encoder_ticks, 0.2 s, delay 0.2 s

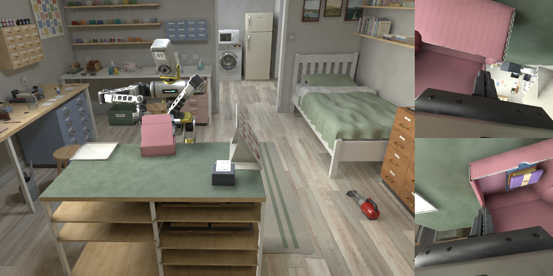R joints 94 49 -92 122 -120 77 73, 481 -153 956, 57 5 -82, -8 100 1, 2. L joints 115 -1 -135 120 -143 87 145, 477 40 924, 92 9 -38, -11 99 -1, 2. Torso joints 358. Base. Camera 2217 257 1704, -91 0 -42, 2 100 -3
3122,2606,1005,3440,684,2930,2876,2,3358,2037,516,3412,419,3037,3696,2,358,0,0,2048

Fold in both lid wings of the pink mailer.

3102,2624,990,3482,607,2914,2904,0,3334,2013,487,3411,375,3079,3727,0,357,0,0,2048
